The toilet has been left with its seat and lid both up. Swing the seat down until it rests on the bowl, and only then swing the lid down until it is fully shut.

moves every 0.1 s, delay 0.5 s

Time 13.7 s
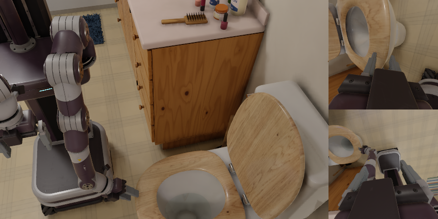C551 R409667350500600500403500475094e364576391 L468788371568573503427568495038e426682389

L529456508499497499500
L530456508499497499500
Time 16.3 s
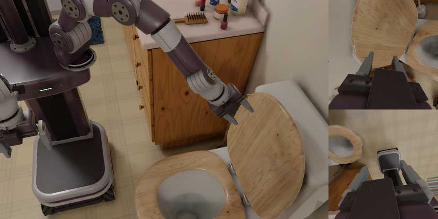C551 R409667350500600500403500475094e364576391 L566684395567574505430565470054e476598416

hold
L499498500
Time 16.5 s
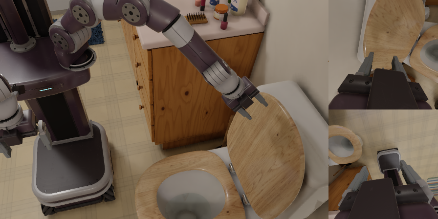C551 R409667350500600500403500475094e364576391 L576680398567574505430564468054e482599418

hold
hold
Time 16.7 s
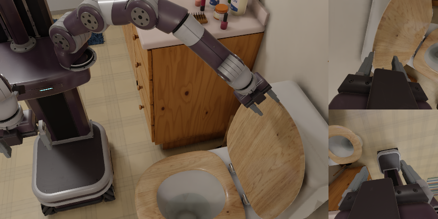C551 R409667350500600500403500475094e364576391 L584678400567574505431564467054e486603419

hold
hold
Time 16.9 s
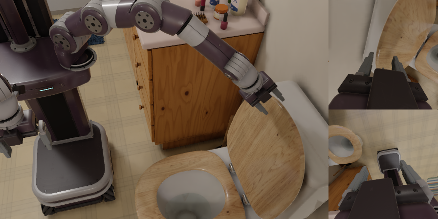C551 R409667350500600500403500475094e364576391 L587678401567574505431564467054e489605419

hold
L498498501
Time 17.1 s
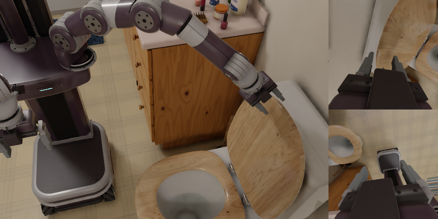C551 R409667350500600500403500475094e364576391 L587678401567574505431565467054e489605419

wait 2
L499499501
L503503501
